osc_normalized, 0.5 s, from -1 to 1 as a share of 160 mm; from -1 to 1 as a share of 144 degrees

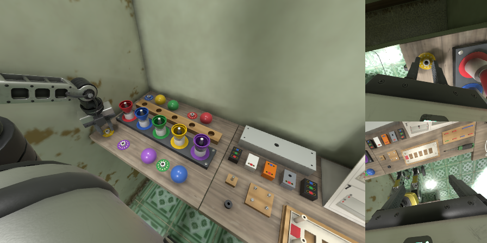R 265 -305 1211, 0 0 -100, 0 -100 0, 110. L 275 537 840, 3 8 -100, 92 -38 0, 31. Base. Head 33 46. Camera 108 44 1310, 58 38 -72, 55 -84 0

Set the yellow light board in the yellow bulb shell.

[0.000, 0.000, 0.000, 0.000, 0.000, 0.000, -1.00, 0.001, 0.001, -0.027, 0.000, 0.000, 0.000, 0.78, 0.000, 0.000, 0.000, 0.000, 0.000]
